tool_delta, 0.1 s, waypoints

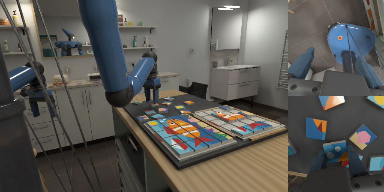R 30 245 851, 1 100 6, 68 4 -73, 47. L -506 261 753, 0 100 0, 97 0 -25, 94. Base. Camera 1172, -1 25 97, 100 6 0

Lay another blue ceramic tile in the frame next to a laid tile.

R535575501499500462489 L500500500 B500500500
